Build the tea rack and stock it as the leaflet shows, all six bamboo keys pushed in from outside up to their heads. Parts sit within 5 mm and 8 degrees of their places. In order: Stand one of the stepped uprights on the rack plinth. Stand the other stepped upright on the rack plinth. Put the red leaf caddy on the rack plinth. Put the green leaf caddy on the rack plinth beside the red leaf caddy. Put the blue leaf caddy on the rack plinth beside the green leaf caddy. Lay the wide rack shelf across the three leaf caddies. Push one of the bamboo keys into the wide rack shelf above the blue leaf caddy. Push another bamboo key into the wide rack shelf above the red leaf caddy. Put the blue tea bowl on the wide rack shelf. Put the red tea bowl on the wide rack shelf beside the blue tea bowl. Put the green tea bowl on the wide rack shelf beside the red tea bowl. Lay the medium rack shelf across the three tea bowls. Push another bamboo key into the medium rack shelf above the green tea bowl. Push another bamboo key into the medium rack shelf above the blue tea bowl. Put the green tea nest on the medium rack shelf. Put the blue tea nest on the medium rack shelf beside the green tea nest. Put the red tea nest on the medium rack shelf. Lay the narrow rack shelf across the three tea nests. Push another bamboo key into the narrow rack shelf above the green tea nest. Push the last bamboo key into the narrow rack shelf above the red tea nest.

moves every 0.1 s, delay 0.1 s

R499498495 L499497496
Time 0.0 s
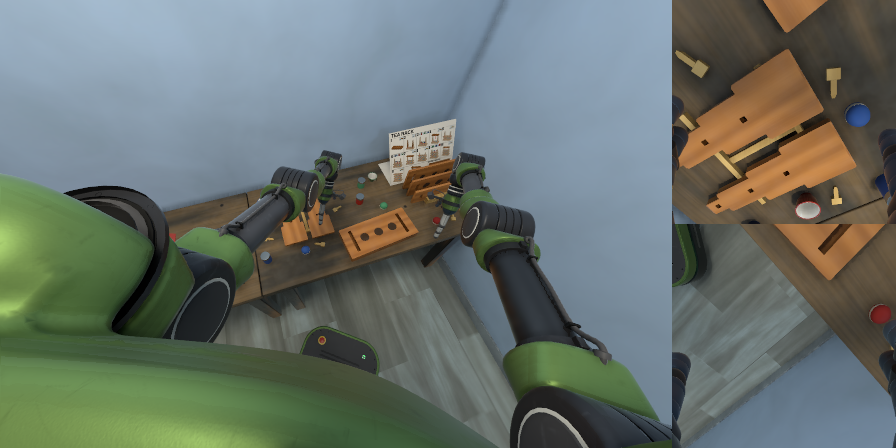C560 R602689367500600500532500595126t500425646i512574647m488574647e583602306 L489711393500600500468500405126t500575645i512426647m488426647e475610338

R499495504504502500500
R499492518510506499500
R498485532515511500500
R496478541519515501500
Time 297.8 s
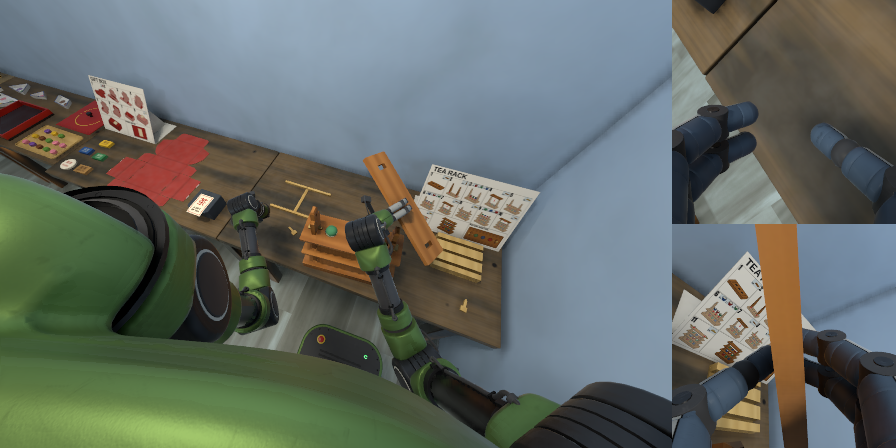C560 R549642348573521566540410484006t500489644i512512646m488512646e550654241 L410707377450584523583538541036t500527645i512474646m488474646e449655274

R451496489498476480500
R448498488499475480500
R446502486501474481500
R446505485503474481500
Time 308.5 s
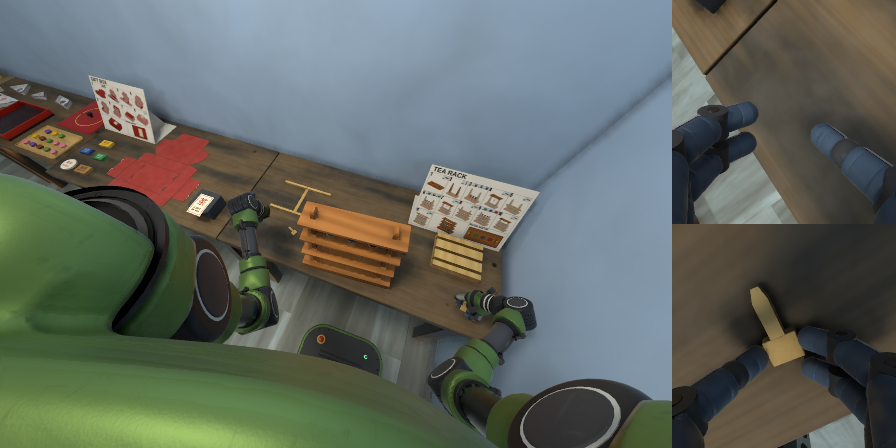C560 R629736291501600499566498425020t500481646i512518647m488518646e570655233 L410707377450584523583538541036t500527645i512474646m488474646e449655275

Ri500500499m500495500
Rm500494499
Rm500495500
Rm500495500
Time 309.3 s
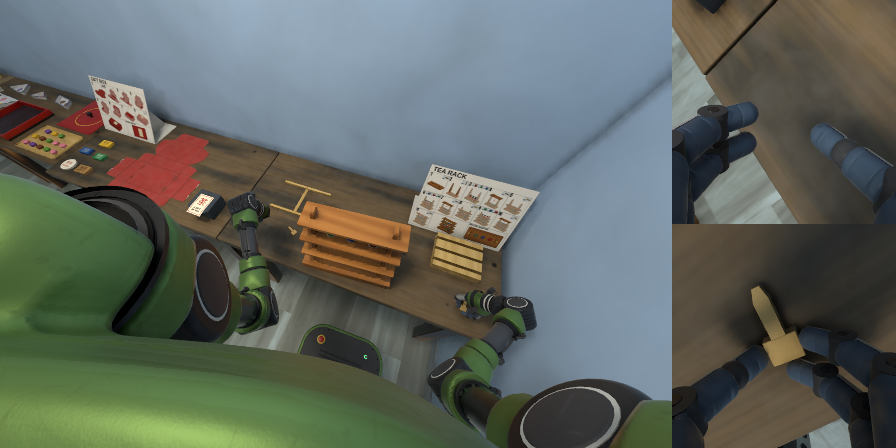C560 R629736291501600499566498425015t500481646i512519647m488508647e570655233 L410707377450584523583538541036t500527645i512474646m488474646e449655275

Rt500508497i500495498m500497498
R500500499t500509497i500494498m500496498
R500492499t500507498i500493498
R500483499t500503499i500495498m500499499
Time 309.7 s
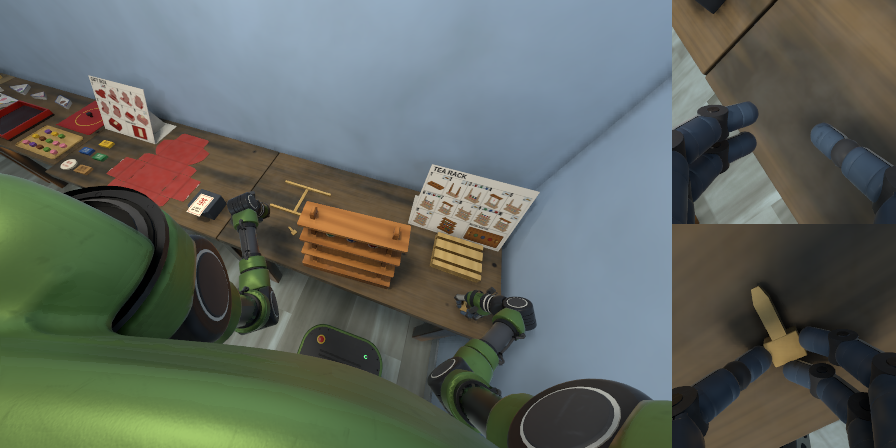C560 R628736291501600499566498425012t500483645i512519646m488506646e570655233 L410707377450584523583538541036t500527645i512474646m488474646e449655275

R500477499i500494498
R500477499
R499484499m500500501
hold
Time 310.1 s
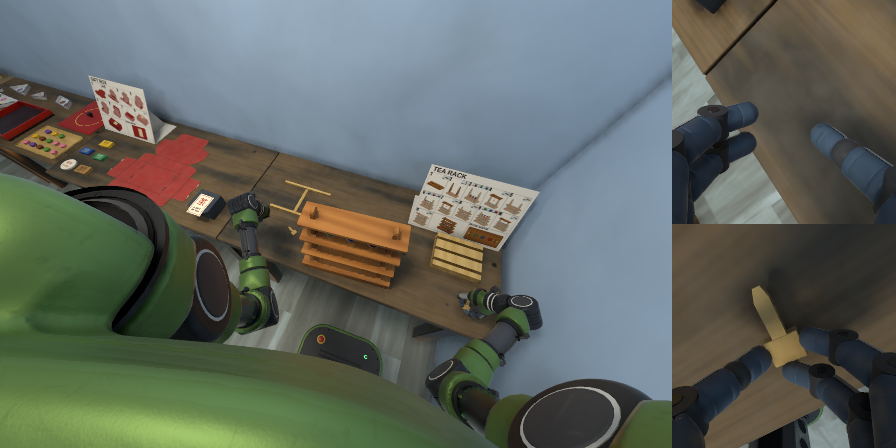C560 R628729291501600499566498425012t500483645i512519646m488505645e569655232 L409707377450584523583538541036t500527645i512474646m488474646e449655275

hold
hold
R494494510503491499500
R487487522507481498500
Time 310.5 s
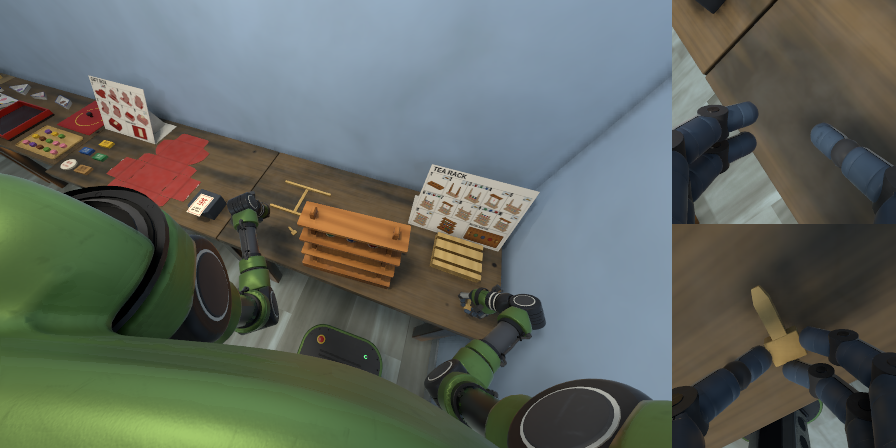C560 R628728291501600499566498425012t500483645i512519646m488506646e568655232 L409707377450584523583538541036t500527645i512474646m488474646e449655275

R479480534512472497500
R475476539515468496500
R473474541516466495500t500505499i500493498m500499499
R472473542517465495500m500498498
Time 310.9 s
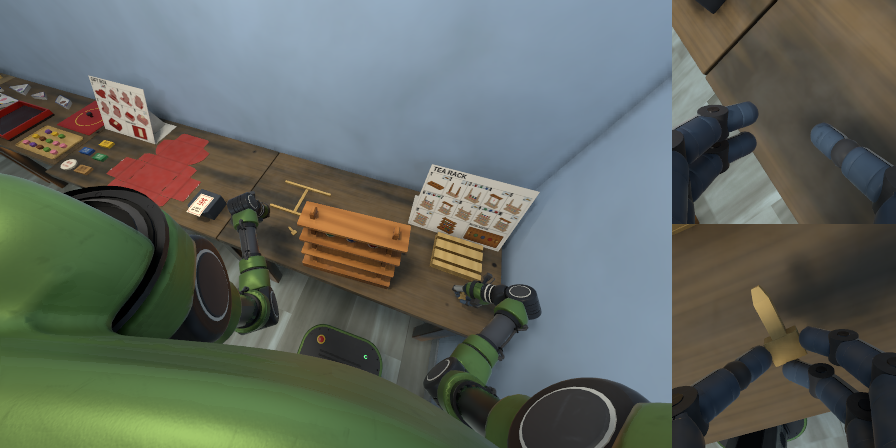C560 R622722301504599511584503446012t500483645i512519646m488506646e568655233 L409707377450584523583538541036t500527645i512474646m488474646e449655275

R472472542518465494500t500506498i500492498
R472471542519466493500m500498499
R471471541520466492500
R471471540520467492500
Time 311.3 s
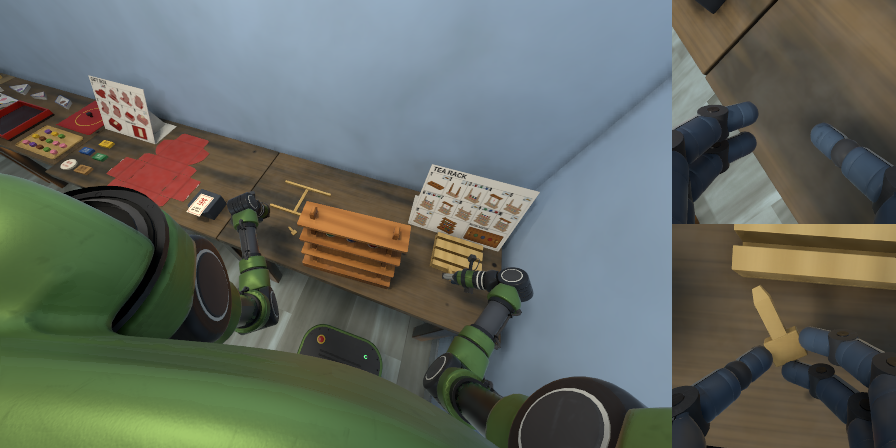C560 R612712317502594533599503487011t500484645i512519646m488505645e568655235 L409707377450584523583538541036t500527645i512474646m488474646e449655275

R470470539521467491500
R469470539521468491500
R469469538521468490500
R468469538521468490500
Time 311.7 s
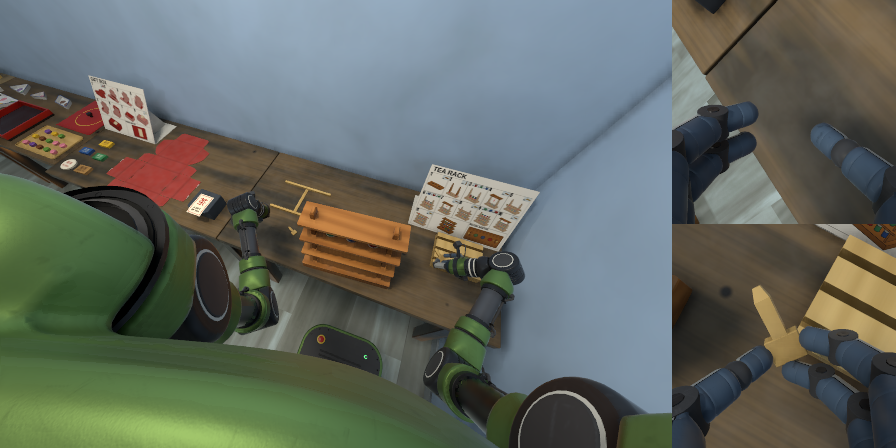C560 R602702332494584555596490526011t500484645i512519647m488505645e568654238 L410707377450584523583538541036t500527645i512474646m488474646e449655274

R468468536522469489500
R467468535522469488500
R467467534522469488500t500504499m500499500
R466467533521469487500t500503500i500493498m500501501
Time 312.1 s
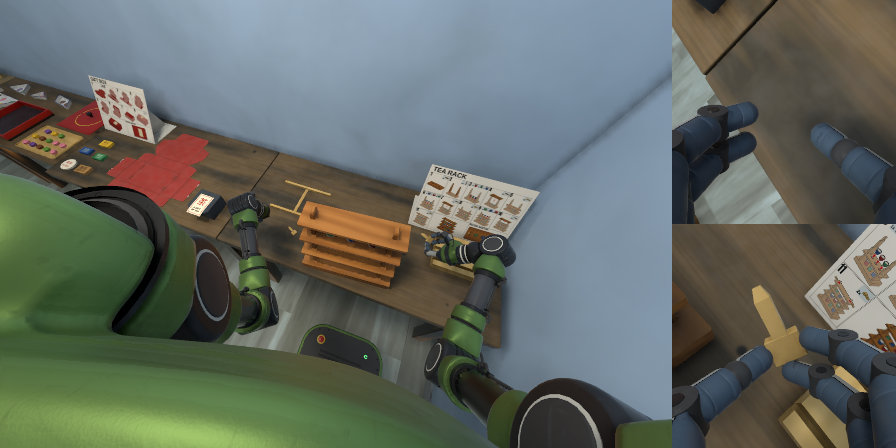C560 R590690345480569570577467554011t500484645i512519647m488505645e569654243 L409707377450584523583538541036t500527645i512474646m488474646e449655274

R465467532521469487500t500503499
R463468530521469487500
R462468529520469486500
R460468527519469485500
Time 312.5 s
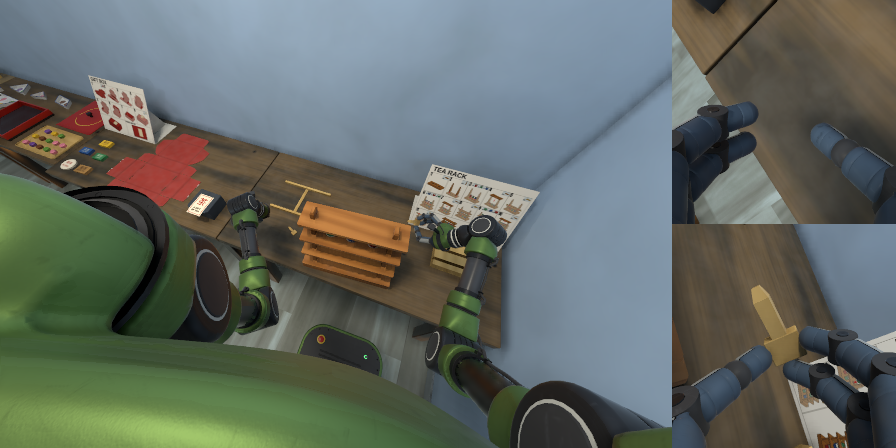C560 R577679357462555575546442567012t500483645i512518647m488506646e570652250 L410707377450584523583538541036t500527645i512474646m488474646e449655274

R458468525518468485500
R456469524518468485500
R453470522517468484500
R450471520516468484500
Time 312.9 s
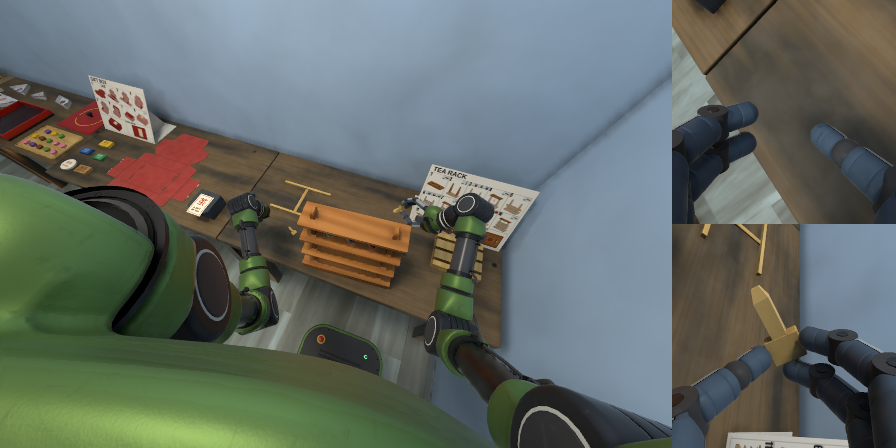C560 R562668367443547567508422562012t500483645i512518647m488506646e569648260 L410707377450584523583538541036t500527645i512474646m488474646e449655274

R446473517515468483500
R443475515515468483500
R440477512515468483500
R438479510514468483500
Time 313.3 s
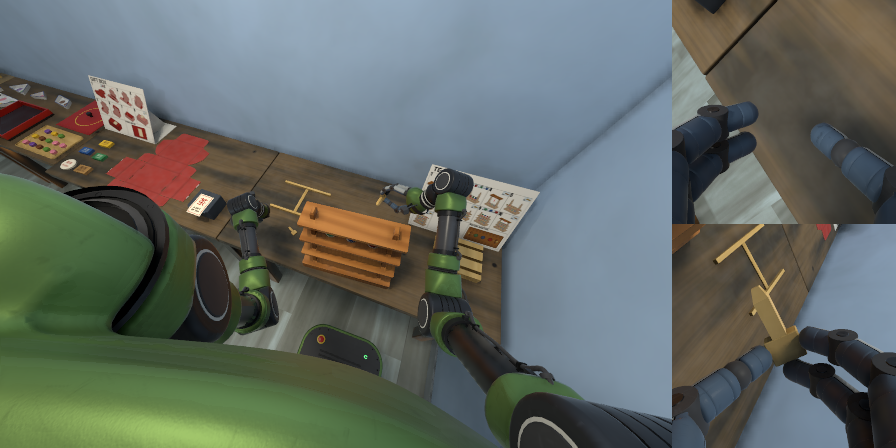C560 R543658373429548551471414541012t500483645i512518647m488506646e565644271 L409707377450584523583538541036t500527645i512474646m488474646e449655274

R436481508514468482500
R435482506515469482500
R434483504515469482500
R434484501515470482500
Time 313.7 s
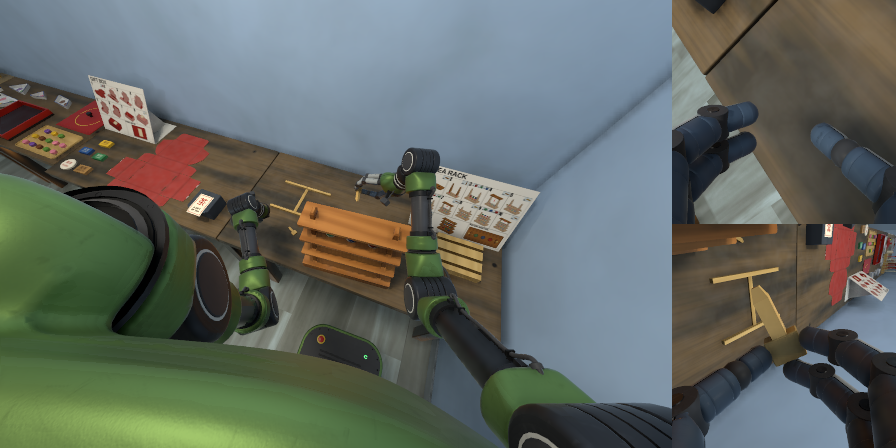C560 R520652376424557531442419508012t500483645i512518647m488506646e556638280 L410707377450584523583538541036t500527645i512474646m488474646e449655274

R434486499514470482500
R434488496514470481500t500504499i500492497m500499499
R434490493514470480500t500505498m500498499
R435492489514470478500t500506498i500491497
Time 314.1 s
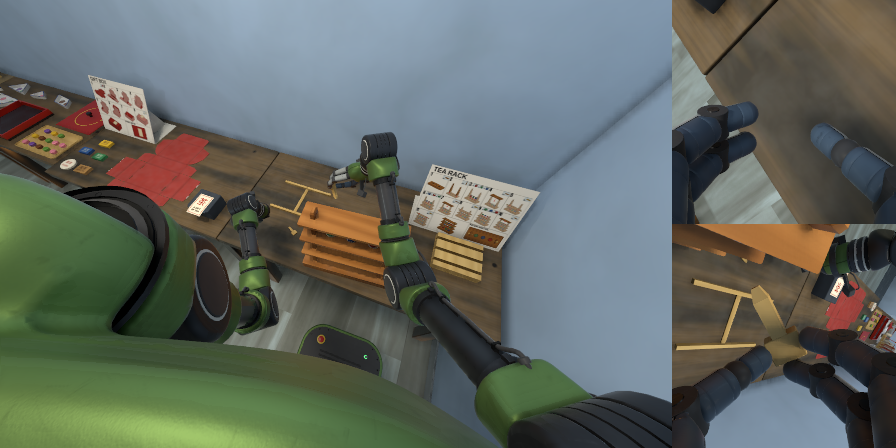C560 R497647376430570514430435471012t500483645i512518646m488506646e543632286 L410707377450584523583538541036t500527645i512474646m488474646e449655274

R438495484512471477500
R443498479510472475500
R451504473506475472500
R461508469503477469500
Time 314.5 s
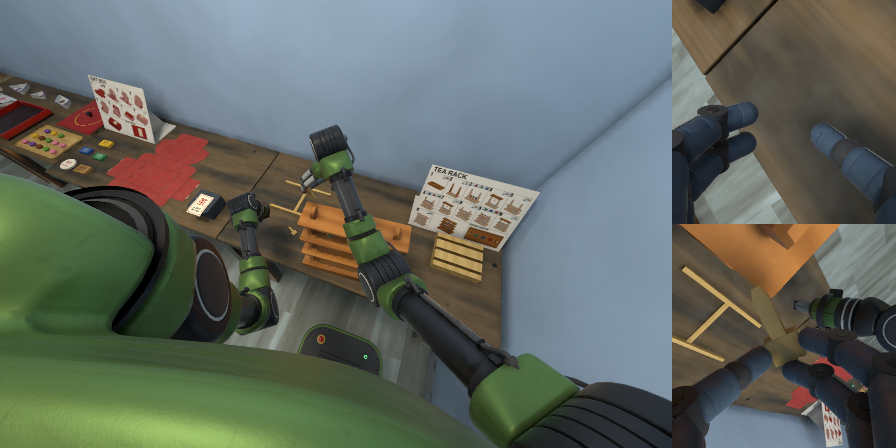C560 R475646371449586503432462437011t500483645i512518646m488505646e527626287 L410707377450584523583538541036t500527645i512474646m488474646e449655274

R474512469501482468500
R486515473501486468500
R497518481502491476500
R504518489502495485500
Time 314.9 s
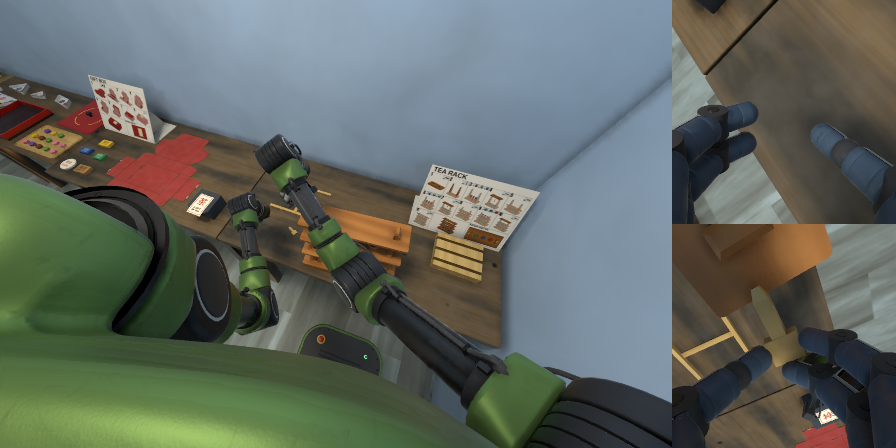C560 R465651361485599497440488421011t500483645i512518646m488505646e514620283 L410707377450584523583538541036t500527645i512474646m488474646e450655274

R507513494501498493500
R505506497
hold
hold
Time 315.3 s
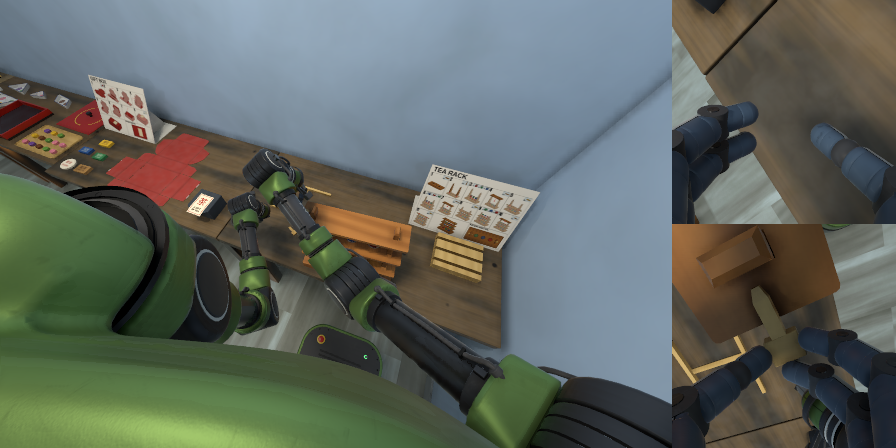C560 R467656358499600498443498418011t500483645i512518646m488505646e511621281 L410707377450584523583538541036t500527645i512474646m488474646e450655274

hold
hold
hold
R502499498
hold
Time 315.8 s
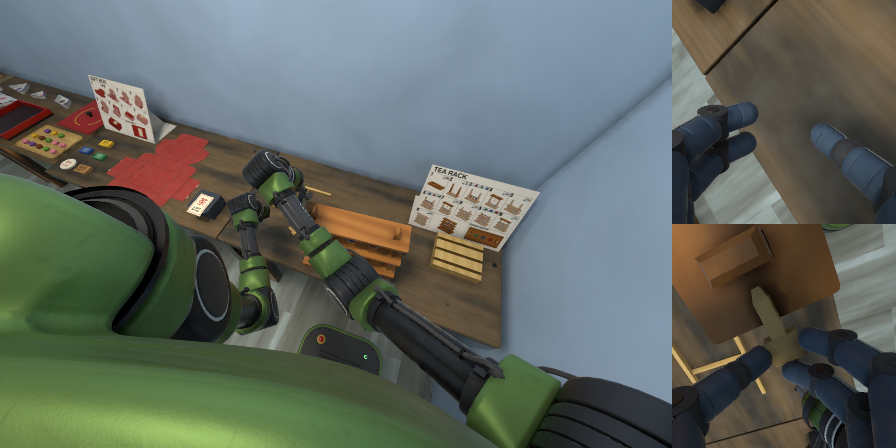C560 R467656358499600498443498418011t500483645i512518646m488505646e511621281 L410707377450584523583538541036t500527645i512474646m488474646e450655274

R502498498
R501498498
hold
hold
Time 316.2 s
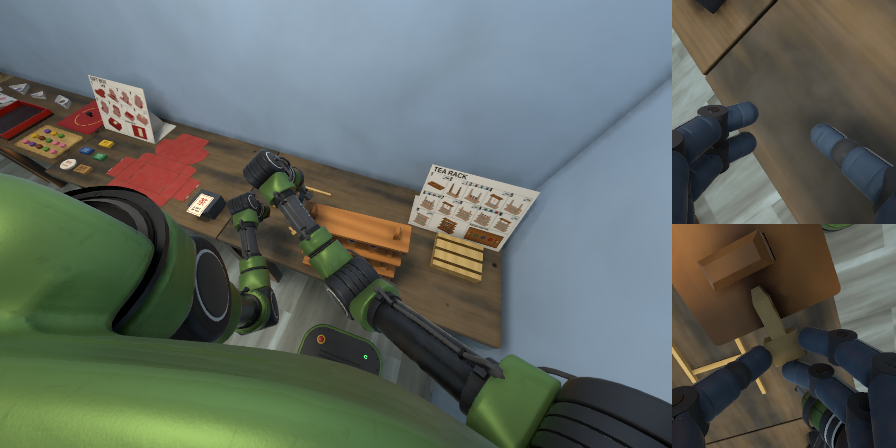C560 R467656358499600498443498418011t500483645i512518646m488505646e511622280 L410707377450584523583538541036t500527645i512474646m488474646e450655274

R503502498
R506504497500499500500
R509504496
R511501496
R511500496
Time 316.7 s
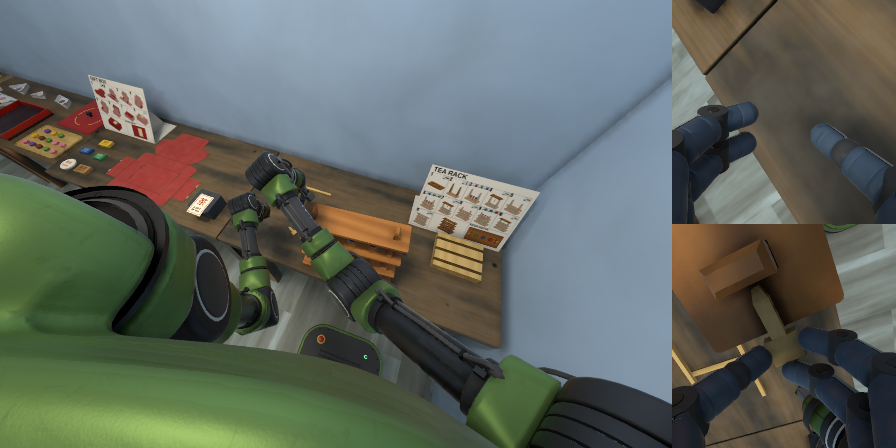C560 R468657358499600498444498417011t500483645i512518646m488505646e513623280 L410707377450584523583538541036t500527645i512474646m488474646e450655274

R511500496m500500501
hold
R504499497
hold
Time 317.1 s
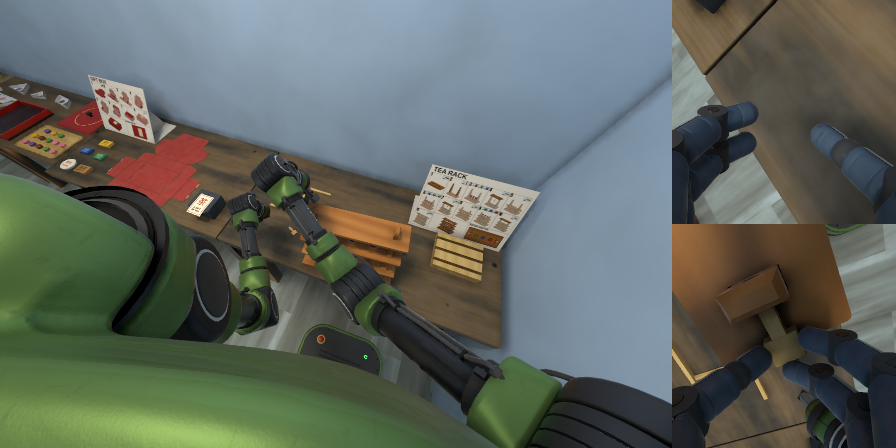C560 R472657357499600498444498417011t500483645i512518646m488506646e515626279 L410707377450584523583538541036t500527645i512474646m488474646e450655274

R501499498
Rm500499499
Rt500504499i500493498
Rt500501500i500498500m500500499
Rt500499500i500501500m500501500
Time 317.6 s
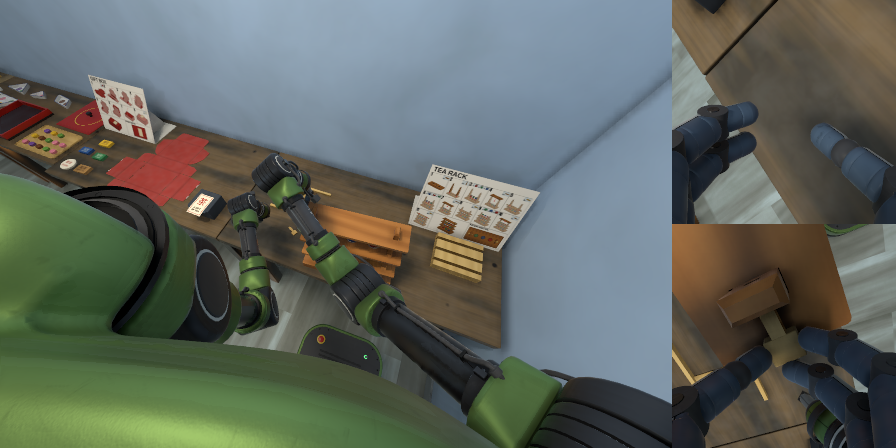C560 R472657357499600498444498417011t500483645i512518646m488505646e515626279 L410707377450584523583538541036t500527645i512474646m488474646e450655274

Rt500498500i500502500m500503501
Rt500497500i500503500m500504501
Rt500496500i500504500m500505501
Rt500492500i500508500m500517500
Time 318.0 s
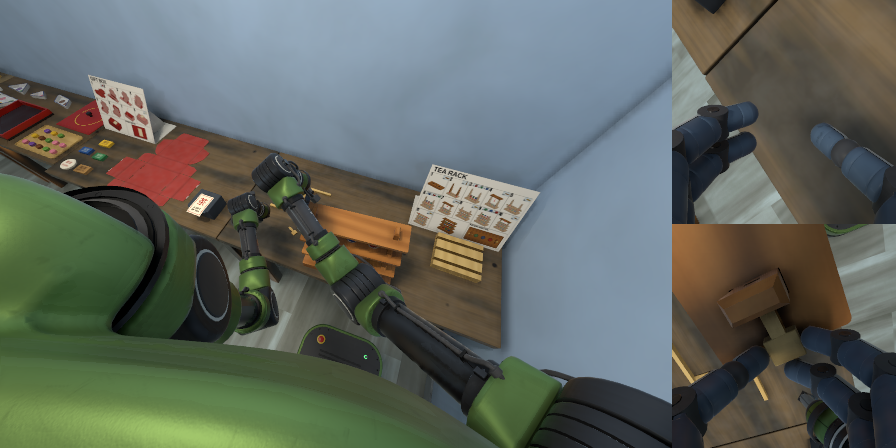C560 R472657357499600498444498417016t500481645i512520647m488508646e515626279 L410707377450584523583538541036t500527645i512474646m488474646e450655274

Rt500495500i500505500m500516500
Ri500501500
Rt500499500i500499500
R500499499
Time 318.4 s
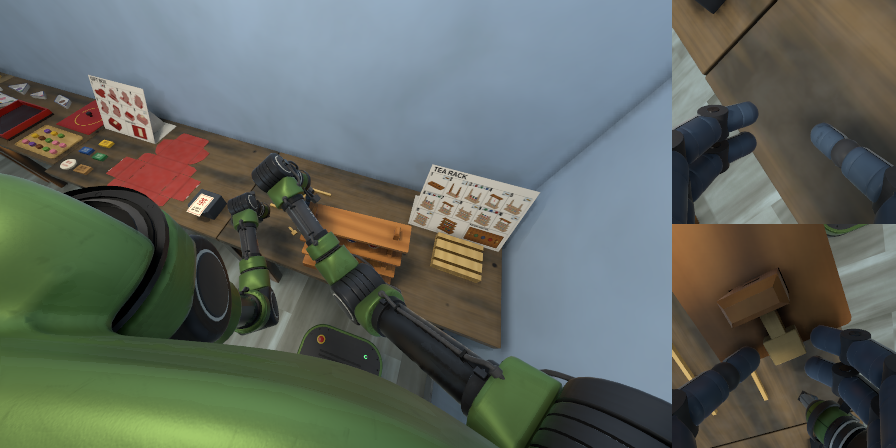C560 R472657357499600498444498417033t500475645i512526647m488523647e515626279 L410707377450584523583538541036t500527645i512474646m488474646e450655274

R494499501501498500500
R489498502501495500500
R488498502501492500500
R491498502501489500500
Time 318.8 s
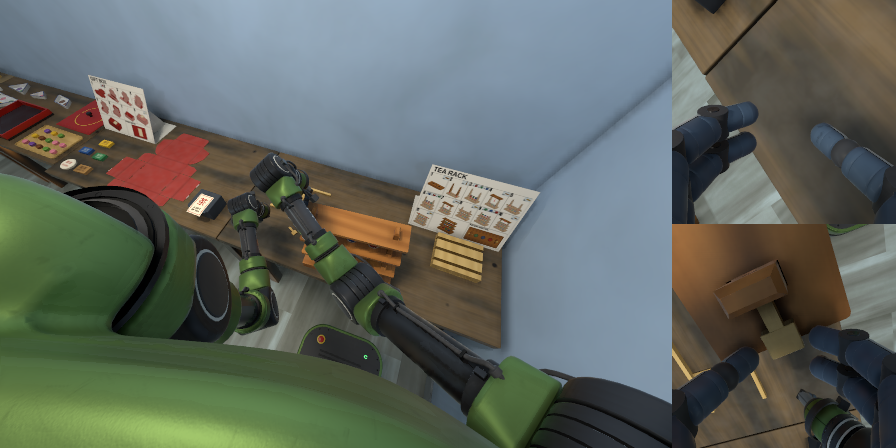C560 R470657357499600498446498416034t500474645i512525647m488525647e514625279 L410707377450584523583538541036t500527645i512474646m488474646e449655274

R493498501501487500500
R494499501501487500500
R495499501501487500500
R496499501501487500500
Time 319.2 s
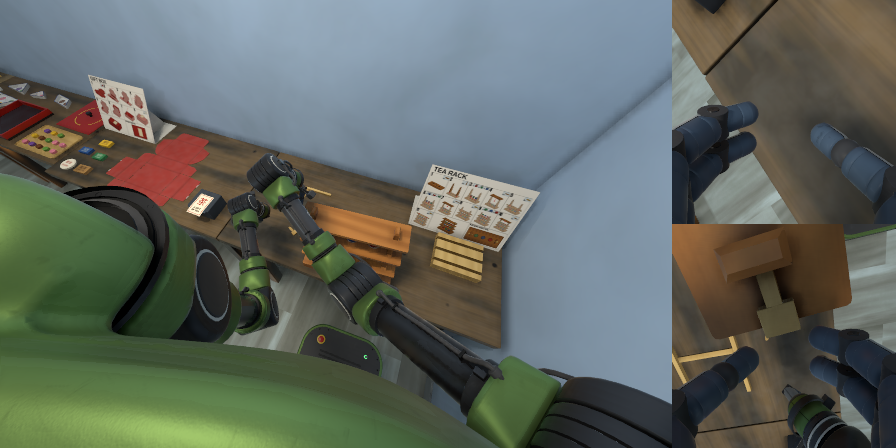C560 R467657358499600499458499409034t500474645i512525647m488525647e513624279 L410707377450584523583538541036t500527645i512474646m488474646e450655274

R497498505501489500500
R500499510501491500500
R505499512
R509500511
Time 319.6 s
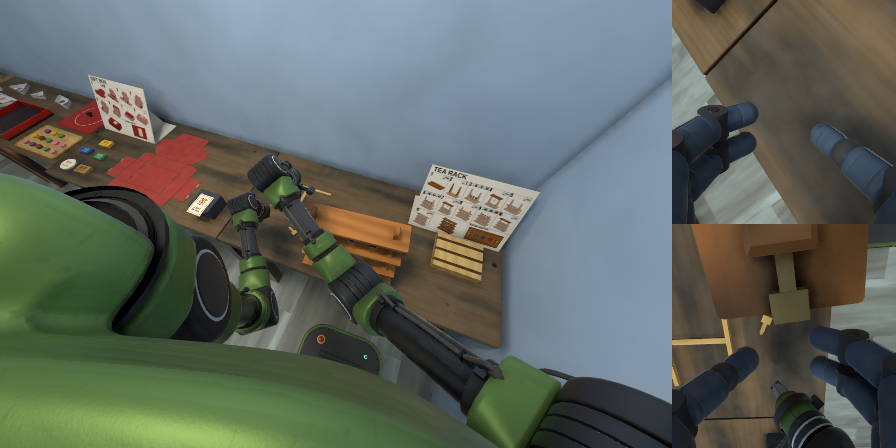C560 R466657360500600500471500404034t500474645i512525647m488525647e513624279 L410707377450584523583538541036t500527645i512474646m488474646e450655274

R513499505
R514499499
R515499495
R515499494
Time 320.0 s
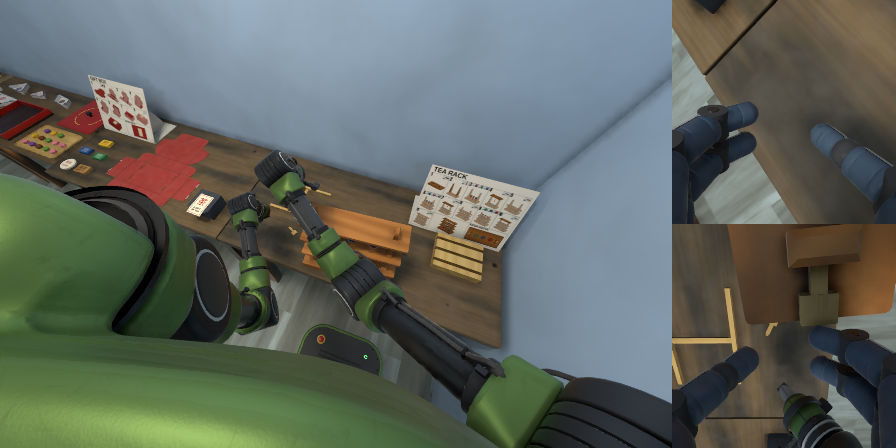C560 R469657363500600500473500404034t500474645i512525647m488525647e515625280 L410707377450584523583538541036t500527645i512474646m488474646e450655274

R511499495
hold
hold
hold
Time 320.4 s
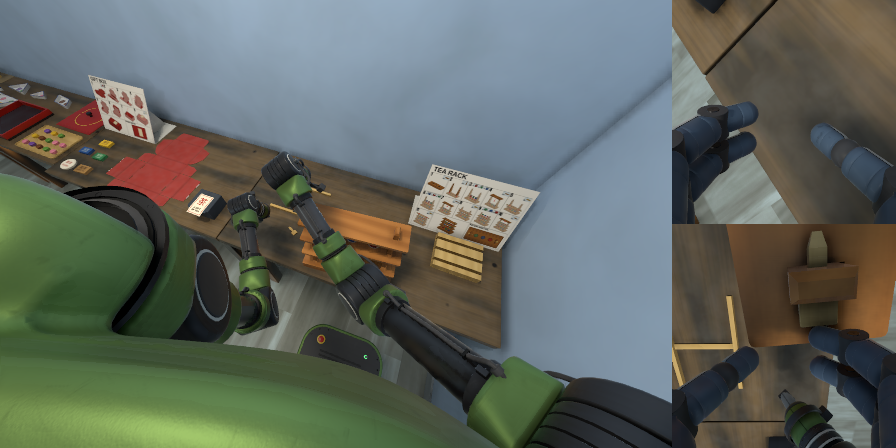C560 R473657362500600500473500404034t500474645i512525647m488525647e518627279 L410707377450584523583538541036t500527645i512474646m488474646e449655274

R493487501 L513504499500494495500
R486473503 L527509500500487489500
R483456508498499499500 L541514500500480484500
R485446511496499498500 L548517501500475480500
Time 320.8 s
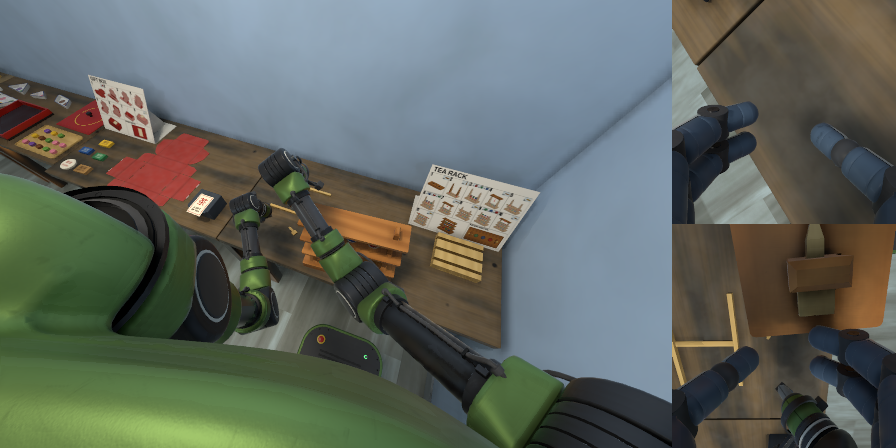C560 R471653363500600500473500404034t500474645i512525647m488525647e516625280 L414708377454586520582534546036t500527645i512474646m488474646e450655274

R490438516496500498500 L553519500499473478500
R494436520498500498500 L555519500498473477500
R497436523 L555519499498473477500
R498435524501500500500 L552517498497474478500
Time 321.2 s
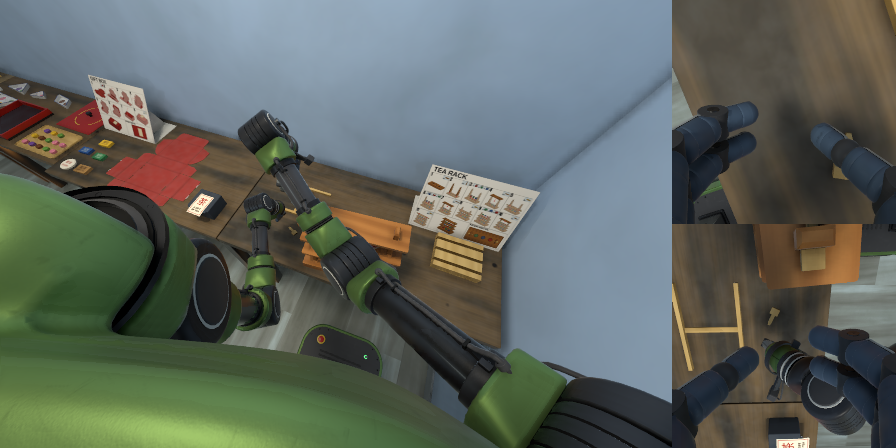C560 R466633368502600496473497404034t500474645i512525647m488525647e509609289 L432715377472596507570515570036t500527645i512474646m488474646e451655276

R499435524502500501500 L545515498497477481500
R499437523503500502500 L537511498498482485500
R500445520503500502500 L523506498499489490500
R500456515503500502500
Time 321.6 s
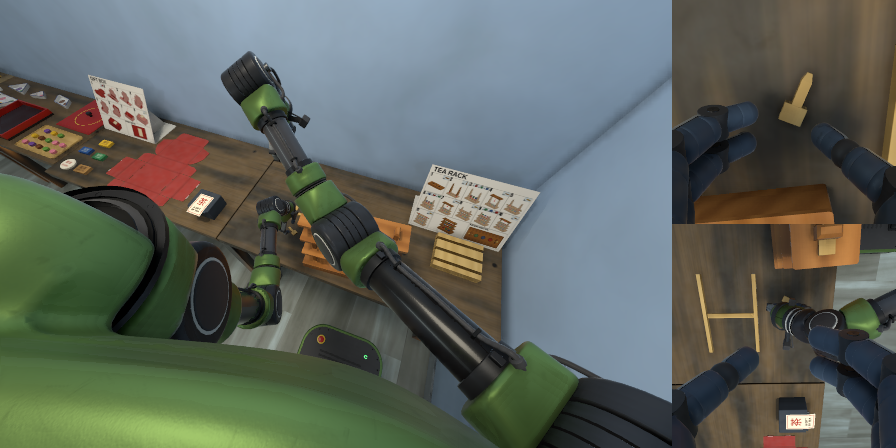C560 R465611377502600497473498404034t500474645i512525647m488525647e506590297 L449721377495600499549504587036t500527645i512474646m488474646e452654277

R501472508 L503500499
hold
R501496499
hold
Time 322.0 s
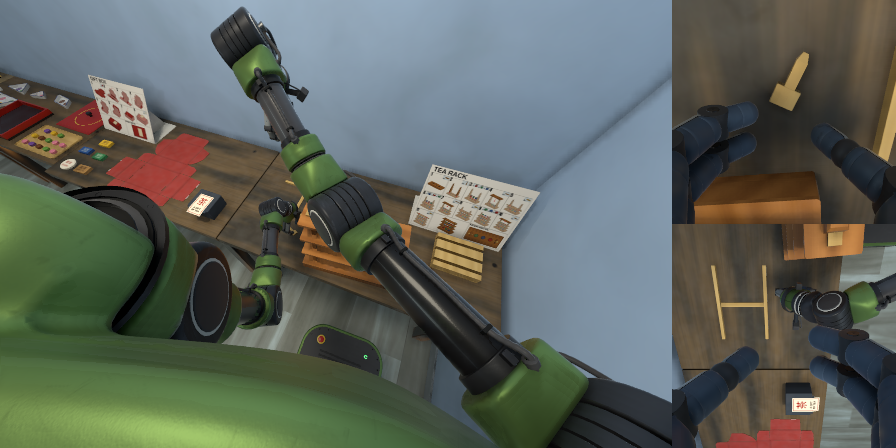C560 R465599382500600500473500404034t500474645i512525647m488525647e505580300 L451722377499600498545502589036t500527645i512474646m488474646e452655276

hold
L500511499
L500523499
L500529498
L500526499
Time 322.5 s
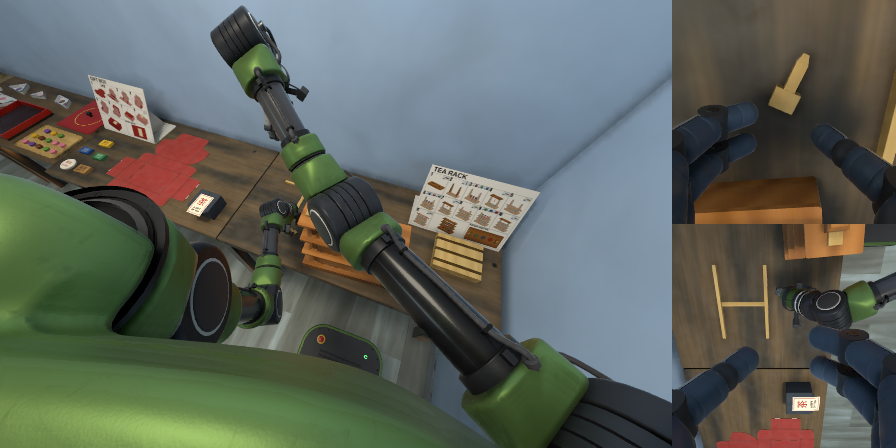C560 R465599382500600500473500404034t500474645i512525647m488525647e505580300 L451726377499600498545502589036t500527645i512474646m488474646e452654277

L500522499
L500518499
L500511498
hold
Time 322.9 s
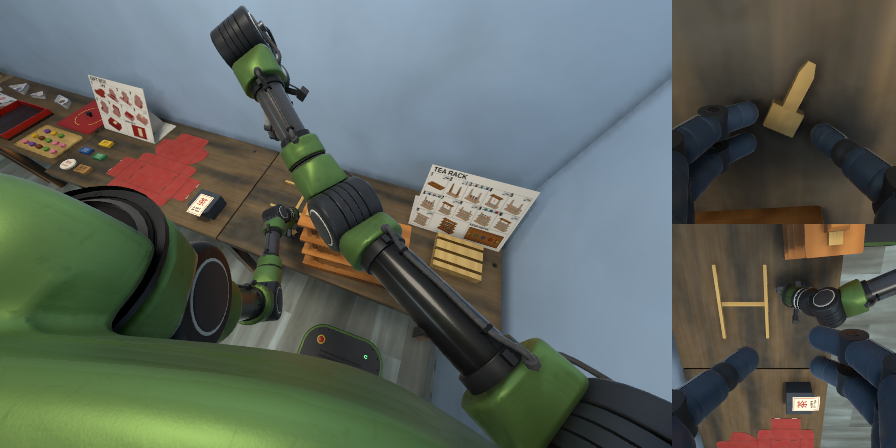C560 R465599382500600500473500404034t500474645i512525647m488525647e505580300 L451735377499600498545502589036t500527645i512474646m488474646e452654279

hold
hold
Lt500496500i500505500m500505500
hold
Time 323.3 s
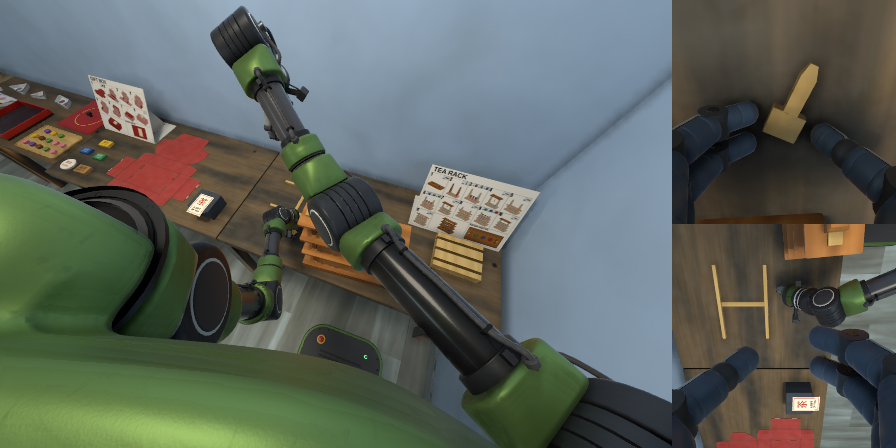C560 R465599382500600500473500404034t500474645i512525647m488525647e505580300 L451736377499600499545502589036t500527645i512474646m488474646e452654280

hold
Lt500496500i500505500m500505500
Lt500496500i500504500m500505500
Lt500496500i500504500
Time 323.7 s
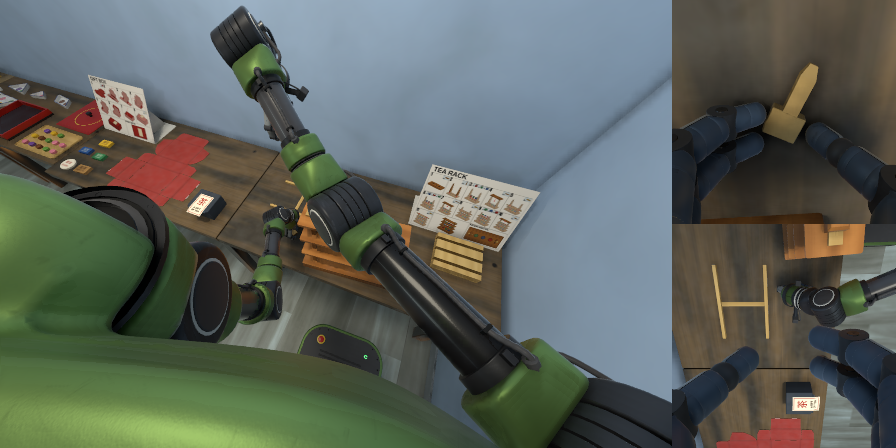C560 R465599382500600500473500404034t500474645i512525647m488525647e505580300 L451736377499600499545501589026t500523645i512480646m488480646e452654279

Lt500496500i500505500m500505500
Lt500496500m500505500
Lt500501500i500499500m500505500
Lt500501500i500499500m500505500
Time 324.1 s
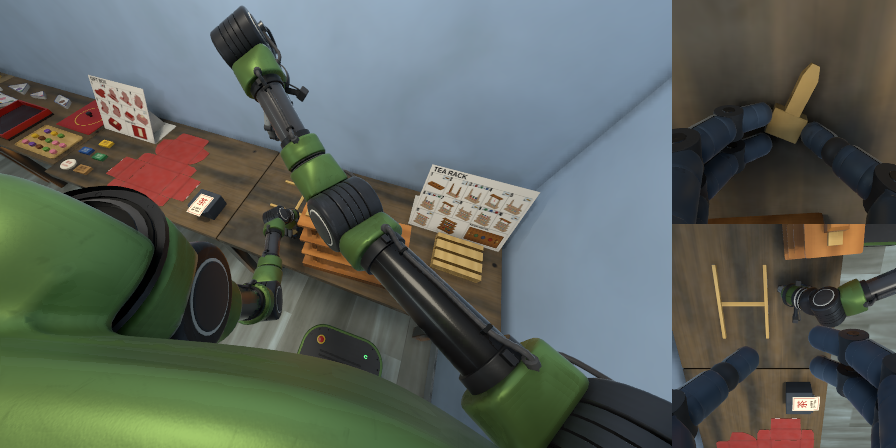C560 R465599382500600500473500404034t500474645i512525647m488525647e505580300 L451736377499600499545501589019t500520645i512483647m488486646e452654279

Lm500505500
Lm500505500
L501500499m500505500
Lm500505500
